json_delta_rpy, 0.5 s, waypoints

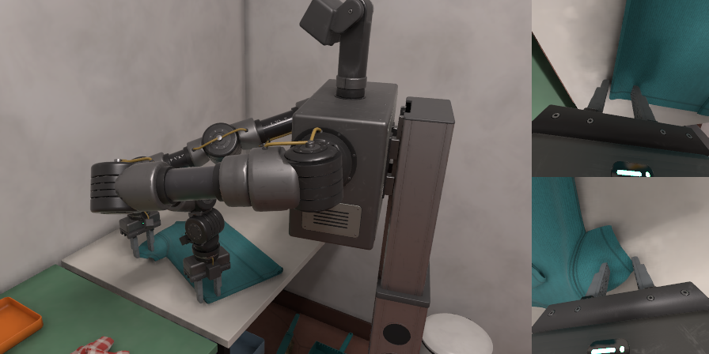R 635 -16 15, 0 0 -100, 42 91 0, 40. L 359 109 14, 0 0 -100, -62 -78 0, 40. Base. Camera -73 954 764, 28 -87 -40, -95 -31 1

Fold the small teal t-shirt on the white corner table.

{"right": {"position": {"x": -1.1, "y": -1.9, "z": -4.2}, "grip": 0.29}, "left": {"position": {"x": -1.0, "y": -1.8, "z": -3.2}, "rotation": {"roll": -0.1, "pitch": 0.0, "yaw": 0.0}, "grip": 0.30}}
